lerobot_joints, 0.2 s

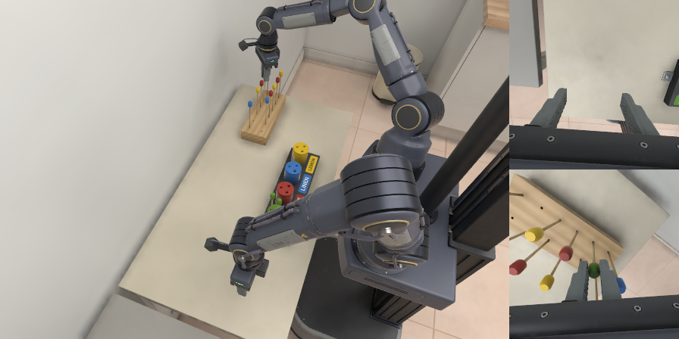R joints 28 48 22 65 -38 69 -39, 575 -389 168, 0 0 -100, 64 -77 0, 14. L joints 11 20 -13 119 -24 36 -4, 360 343 147, 0 0 -100, 0 -100 0, 70. Torso joints 582. Base. Camera 252 635 1023, 19 -56 -80, -94 -35 2
{"right_j1.pos": 28.4, "right_j2.pos": 48.0, "right_j3.pos": 22.0, "right_j4.pos": 64.9, "right_j5.pos": -38.4, "right_j6.pos": 68.6, "right_j7.pos": -39.4, "right_grip.pos": 13, "left_j1.pos": 10.8, "left_j2.pos": 20.2, "left_j3.pos": -13.2, "left_j4.pos": 118.8, "left_j5.pos": -24.1, "left_j6.pos": 35.8, "left_j7.pos": -3.8, "left_grip.pos": 64, "t1.pos": 582.0, "forward.pos": 0.0, "left.pos": 0.0, "turn_left.pos": 0.0}

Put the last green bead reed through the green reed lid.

{"right_j1.pos": 27.9, "right_j2.pos": 46.4, "right_j3.pos": 22.3, "right_j4.pos": 64.1, "right_j5.pos": -37.6, "right_j6.pos": 70.8, "right_j7.pos": -40.0, "right_grip.pos": 9, "left_j1.pos": 10.8, "left_j2.pos": 20.2, "left_j3.pos": -13.2, "left_j4.pos": 118.8, "left_j5.pos": -24.1, "left_j6.pos": 35.8, "left_j7.pos": -3.8, "left_grip.pos": 64, "t1.pos": 582.0, "forward.pos": -0.2, "left.pos": -0.1, "turn_left.pos": 0.0}
